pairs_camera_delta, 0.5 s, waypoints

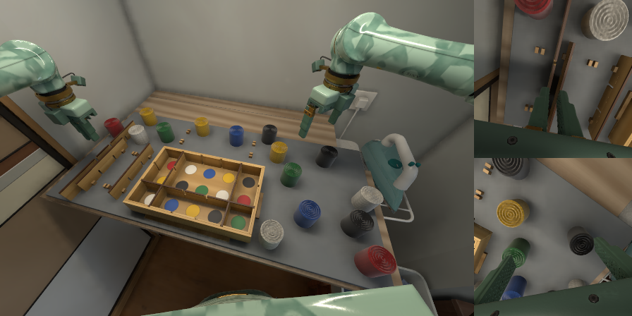R 233 -92 502, -1 65 76, 86 -38 33, 110. L -448 -68 540, -1 65 76, 97 19 -16, 12. Base. Camera 491, 0 -65 -76

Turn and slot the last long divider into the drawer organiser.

R: position x=+0 y=+0 z=+0 | L: position x=-4 y=+45 z=+55 rotation rx=+0.0 ry=-0.3 rz=-0.4
